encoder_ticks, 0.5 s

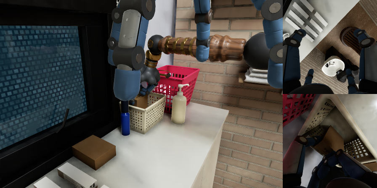R joints -20 91 92 39 94 72 69, 1016 -216 1223, 32 1 -95, -2 100 0, 100, tips 0 -56 184, -26 0 110, 0 64 184, 14 0 140. L joints 59 114 -69 101 -62 104 -40, 615 288 1518, 0 0 -100, 0 -100 0, 195, tips 0 110 179, 110 0 179, 0 -110 179, -110 0 179. Torso joints 517. Camera 521 516 1561, 52 -78 -34, -83 -55 0
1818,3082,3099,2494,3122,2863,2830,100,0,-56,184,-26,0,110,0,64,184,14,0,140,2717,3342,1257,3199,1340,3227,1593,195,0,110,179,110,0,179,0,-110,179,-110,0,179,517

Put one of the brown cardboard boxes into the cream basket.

1818,3077,3101,2495,3125,2857,2828,85,0,-50,183,-26,0,114,0,56,183,18,0,133,2716,3341,1257,3198,1340,3227,1593,195,0,110,179,110,0,179,0,-110,179,-110,0,179,517
